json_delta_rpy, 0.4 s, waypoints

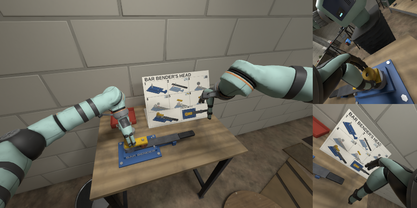R 526 -201 244, 0 0 -100, 100 0 0, 81, tips 13 -10 103, 18 89 104, 3 90 105. L 480 122 96, 0 0 -100, 80 60 0, 38, tips 14 -13 105, 18 -63 106, 4 -63 106. Base. Camera 160 -1 548, 79 -1 -61, -1 -100 0

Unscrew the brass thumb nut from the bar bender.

{"right": {"position": {"x": -0.2, "y": 0.1, "z": 0.1}}, "left": {"position": {"x": 0.2, "y": 0.0, "z": 0.9}, "rotation": {"roll": 0.5, "pitch": 0.1, "yaw": -6.8}, "grip": 0.23, "thumb": {"thumb_x": 2.3, "thumb_y": -39.3, "thumb_z": -15.1}, "index": {"index_x": -1.3, "index_y": 24.8, "index_z": -8.3}, "middle": {"middle_x": 0.0, "middle_y": 12.3, "middle_z": -4.4}}, "base": {"forward": 0.2, "left": 0.0, "turn_left": 0.0}}
